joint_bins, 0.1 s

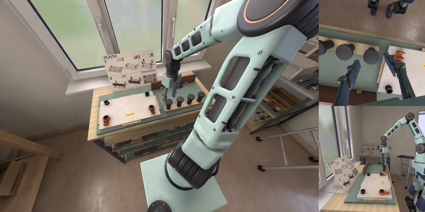R joints 60 25 55 118 -27 50 -14, 427 -93 157, 0 0 -100, -41 91 0, 70. Torso joints 426. Base. Head -17 52. Camera -8 112 675, 59 -18 -79, -30 -95 0

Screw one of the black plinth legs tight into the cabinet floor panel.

128 128 128 128 128 128 128 129 128 128 128 128 128 128
